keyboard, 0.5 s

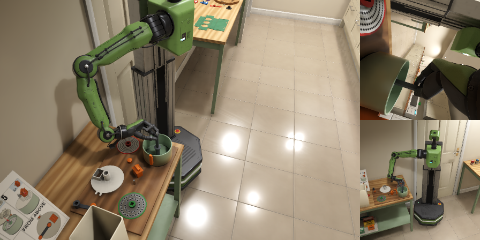R -95 886 821, 92 32 -24, 28 -9 96, 7, tips 15 32 125, 25 54 127, 6 56 125, -10 43 56. Base. Camera 1035, 1 69 72, 100 -2 0

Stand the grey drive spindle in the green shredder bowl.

> z4 thumb -2 -16 4 index 2 12 3 middle 1 9 3
